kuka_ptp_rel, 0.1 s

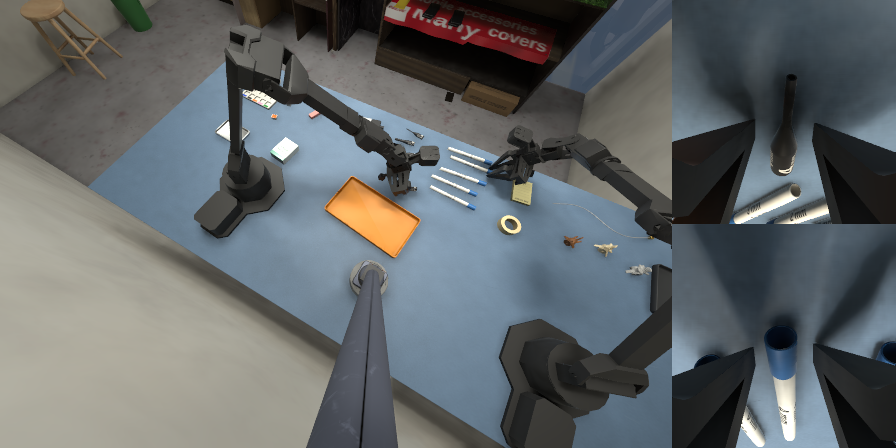R joints 23 42 72 32 60 -87, 529 -165 15, -4 49 -87, -100 -9 -1, 29. L joints 57 22 108 12 20 -14, 321 43 16, 21 -46 -86, 87 48 -4, 29. Camera -113 30 642, 30 20 -93, 54 -84 0

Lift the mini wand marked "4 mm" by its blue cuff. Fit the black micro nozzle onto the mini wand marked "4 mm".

R: PTP_REL {A1 0.00, A2 0.00, A3 0.03, A4 0.08, A5 0.10, A6 0.00}
R: GRIP(22.9)
L: PTP_REL {A1 -0.04, A2 0.04, A3 -0.03, A4 0.10, A5 -0.05, A6 -0.25}
L: GRIP(26.3)
